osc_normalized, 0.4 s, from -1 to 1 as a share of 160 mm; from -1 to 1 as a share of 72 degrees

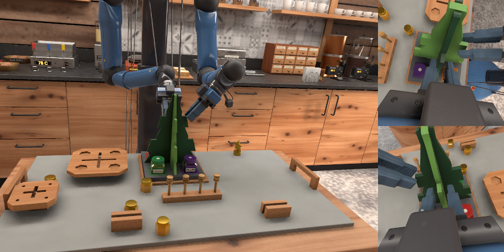R 494 2 212, 85 -1 -53, -1 -100 1, 26. L 543 63 224, 0 -65 -76, -100 0 0, 20. Base. Camera 1496 -185 541, -91 24 -34, 22 97 8

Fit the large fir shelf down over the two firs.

[-0.235, -0.098, 0.103, 0.049, 0.052, 0.015, 0.44, 0.008, 0.388, 0.182, 0.096, 0.062, 0.270, 0.58, 0.000, 0.000, 0.000]
